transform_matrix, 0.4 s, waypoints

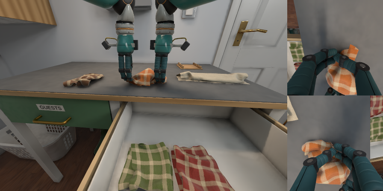R 586 -25 211, -1 1 -100, -98 19 1, 0, tips 0 -5 146, 12 5 147, -12 5 148. L 580 104 211, 0 0 -100, 100 -3 0, 0, tips 0 4 141, 12 -4 143, -12 -6 144. Base. Head 5 28. Camera 190 8 339, 88 8 -47, 9 -100 0
right matrix: -0.193 -0.981 -0.008 0.586 -0.981 0.193 0.011 -0.025 -0.009 0.010 -1.000 0.211; gripper: 0.000; thumb: 0.000 -0.005 0.146; index: 0.012 0.005 0.147; middle: -0.012 0.005 0.148
left matrix: 0.026 1.000 -0.004 0.580 1.000 -0.026 0.001 0.104 0.001 -0.004 -1.000 0.211; gripper: 0.000; thumb: 0.000 0.004 0.141; index: 0.012 -0.004 0.143; middle: -0.012 -0.006 0.144
base: 0.000 0.000 0.000
head: 0.087 0.488

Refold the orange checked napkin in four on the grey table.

right matrix: -0.112 -0.994 0.000 0.578 -0.994 0.112 0.011 -0.036 -0.011 0.001 -1.000 0.241; thumb: 0.000 0.021 0.130; index: 0.012 -0.016 0.135; middle: -0.012 -0.018 0.135
left matrix: 0.014 1.000 0.004 0.576 1.000 -0.014 0.002 0.115 0.002 0.004 -1.000 0.241; thumb: 0.000 -0.012 0.132; index: 0.012 0.008 0.138; middle: -0.012 0.007 0.137
head: 0.086 0.488
